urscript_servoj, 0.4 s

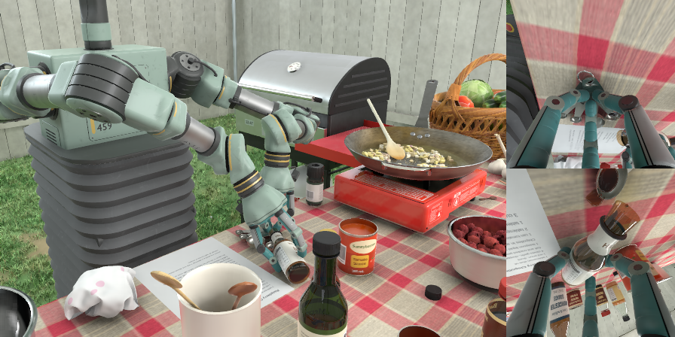R joints 101 -5 -124 94 71 -55 80, 535 141 51, 49 28 -82, 42 76 50, 46, tips 0 -42 155, 21 13 146, -23 13 147. L joints 45 53 -52 129 -148 115 66, 386 222 22, 7 -18 -98, 76 64 -7, 7, tips 0 12 147, 9 -5 147, -10 -6 147. Torso joints 286. Camera 1067 -430 517, -71 62 -35, 66 75 -1
servoj([1.7642, -0.0953, -2.1631, 1.6486, 1.2389, -0.9638, 1.3994]) # right
rq_move(172) # right
set_thumb([0.000, -0.042, 0.155]) # right
set_index([0.021, 0.013, 0.146]) # right
set_middle([-0.023, 0.013, 0.147]) # right
servoj([0.7831, 0.9261, -0.9055, 2.2442, -2.5808, 2.0069, 1.1598]) # left
rq_move(243) # left
set_thumb([0.000, 0.012, 0.147]) # left
set_index([0.009, -0.005, 0.147]) # left
set_middle([-0.010, -0.006, 0.147]) # left
set_torso([0.286])

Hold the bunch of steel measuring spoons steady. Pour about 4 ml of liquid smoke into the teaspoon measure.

servoj([1.7659, -0.0956, -2.1628, 1.6491, 1.2412, -0.9642, 1.3990]) # right
rq_move(199) # right
set_thumb([0.000, -0.025, 0.153]) # right
set_index([0.022, 0.004, 0.145]) # right
set_middle([-0.023, 0.003, 0.145]) # right
servoj([0.7786, 0.9252, -0.9055, 2.2410, -2.5810, 2.0022, 1.1592]) # left
rq_move(237) # left
set_thumb([0.000, 0.014, 0.148]) # left
set_index([0.012, -0.006, 0.147]) # left
set_middle([-0.011, -0.006, 0.147]) # left
